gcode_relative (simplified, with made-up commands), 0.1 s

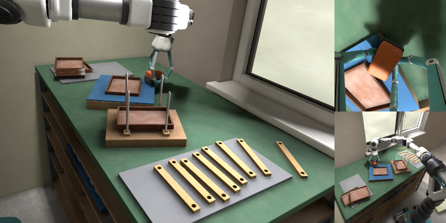R 451 -635 857, 5 10 -99, -90 -42 -9, 37, tips 0 -40 198, 6 17 194, -5 17 193. Base. Camera -722 -491 1290, 88 -16 -44, -14 -99 8

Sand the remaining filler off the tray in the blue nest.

G91 G1 X-17.7 Y3.8 Z-1.2 A0.0 B0.0 C0.0 S22.4
